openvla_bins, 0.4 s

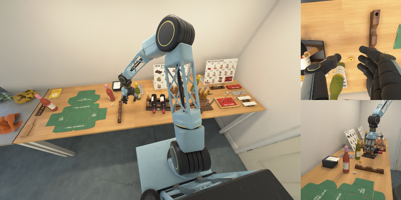R -197 -1 968, -4 62 78, -100 -3 -3, 51, tips 0 -42 176, 30 32 178, 0 33 178, -30 33 178. Base. Camera 921, 0 -62 -78

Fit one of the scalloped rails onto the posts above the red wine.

58 143 117 128 114 111 73 128 129 128 128 128 128 128 128 128 128 127 128 128 128 128
